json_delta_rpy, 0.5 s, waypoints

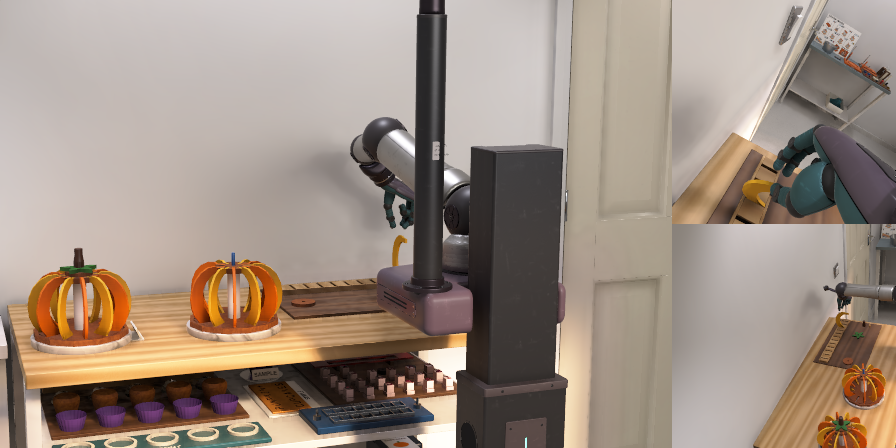R 777 -150 170, 19 0 -98, -1 -100 0, 14, tips 15 32 124, 24 61 125, 6 61 125, -10 41 66, -21 39 60. Base. Camera -1805 968 637, 93 -34 -17, -34 -94 0

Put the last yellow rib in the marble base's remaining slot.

{"arm": {"position": {"x": -0.2, "y": 0.3, "z": -41.2}, "rotation": {"roll": 0.3, "pitch": 0.1, "yaw": -0.7}, "thumb": {"thumb_x": 0.1, "thumb_y": -0.1, "thumb_z": 0.0}, "middle": {"middle_x": 0.0, "middle_y": 0.1, "middle_z": 0.0}, "ring": {"ring_x": 0.0, "ring_y": 0.0, "ring_z": -0.1}, "little": {"little_x": 0.3, "little_y": 0.0, "little_z": 0.2}}, "base": {"forward": -0.2, "left": -0.1, "turn_left": 0.0}}
